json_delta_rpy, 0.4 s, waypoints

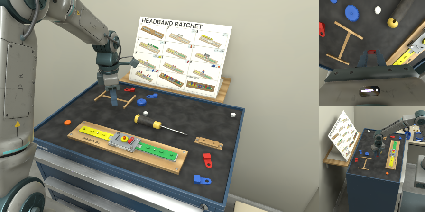R 537 92 68, 1 0 -100, -77 -63 -1, 25. Base. Camera -39 -368 538, 74 35 -57, 43 -90 0

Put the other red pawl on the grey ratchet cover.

{"arm": {"position": {"x": -99.8, "y": -74.5, "z": 0.1}, "rotation": {"roll": 0.0, "pitch": 0.5, "yaw": -26.6}, "grip": 0.00}}
